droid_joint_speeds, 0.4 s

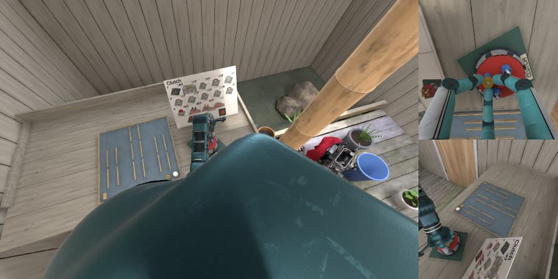R joints 54 18 78 -11 -58 -163, 346 -391 95, 0 0 -100, -37 93 0, 20, tips 0 -19 151, 15 9 152, -16 9 152. Torso joints 830. Base. Head -53 63. Camera 69 -50 885, 28 -36 -89, -79 -61 0

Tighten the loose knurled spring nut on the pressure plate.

[-0.01, 0.00, 0.00, -0.04, 0.00, 0.07, 0.98, 0.000, 0.008, -0.003, -0.010, -0.008, -0.008, 0.012, -0.009, -0.007, 0.000, 0.000, 0.000, 0.000, 0.00, 0.00]
